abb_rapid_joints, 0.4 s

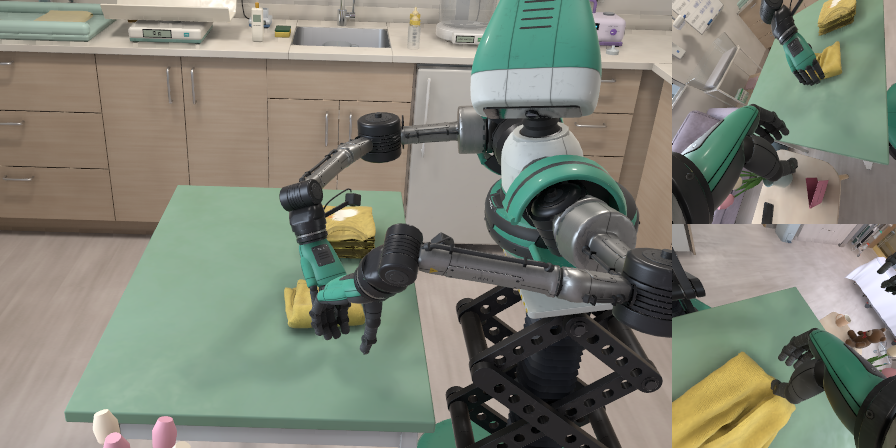R joints 95 5 -89 72 110 -74 -54, 448 129 64, 0 -15 -99, -47 87 -13, 32, tips 15 23 124, 21 71 125, 4 70 125, -12 71 122, -27 72 110. L joints 67 105 -49 110 126 -67 -46, 411 397 187, -1 0 -100, -64 77 0, 39, tips 15 -20 124, 21 -74 125, 4 -74 125, -12 -75 122, -27 -76 109. Torso joints 195. Base. Camera 439 1315 850, 0 -89 -46, -100 -2 3
T_ROB_R: MoveAbsJ [95.0,4.7,-89.1,71.9,110.3,-73.7,-53.7], vmax, fine, tool0;
T_ROB_R: g_MoveTo 32.0;
T_ROB_R: Set_thumb [15.2,23.5,124.2];
T_ROB_R: Set_index [21.1,70.6,125.2];
T_ROB_R: Set_middle [3.9,70.3,125.2];
T_ROB_R: Set_ring [-12.4,70.6,121.5];
T_ROB_R: Set_little [-27.4,72.2,109.5];
T_ROB_L: MoveAbsJ [67.0,104.7,-49.5,110.4,125.9,-67.3,-45.7], vmax, fine, tool0;
T_ROB_L: g_MoveTo 39.1;
T_ROB_L: Set_thumb [14.5,-20.0,124.3];
T_ROB_L: Set_index [21.2,-74.0,125.2];
T_ROB_L: Set_middle [3.8,-74.0,125.2];
T_ROB_L: Set_ring [-12.4,-74.7,121.6];
T_ROB_L: Set_little [-27.4,-76.4,109.4];
Set_torso [194.7];
Set_base [0.0,0.0,0.0];

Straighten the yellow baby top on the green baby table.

T_ROB_R: MoveAbsJ [96.5,14.5,-87.9,86.2,108.6,-62.3,-40.0], vmax, fine, tool0;
T_ROB_R: g_MoveTo 32.2;
T_ROB_R: Set_thumb [15.3,23.2,124.2];
T_ROB_R: Set_index [21.1,70.6,125.1];
T_ROB_R: Set_middle [3.9,70.4,125.2];
T_ROB_R: Set_ring [-12.3,71.0,121.5];
T_ROB_R: Set_little [-27.4,72.4,109.5];
T_ROB_L: MoveAbsJ [67.0,104.7,-49.4,110.4,125.9,-67.4,-45.6], vmax, fine, tool0;
T_ROB_L: g_MoveTo 39.2;
T_ROB_L: Set_thumb [14.6,-19.7,124.3];
T_ROB_L: Set_middle [3.9,-74.1,125.1];
T_ROB_L: Set_ring [-12.3,-74.8,121.6];
T_ROB_L: Set_little [-27.4,-76.6,109.4];
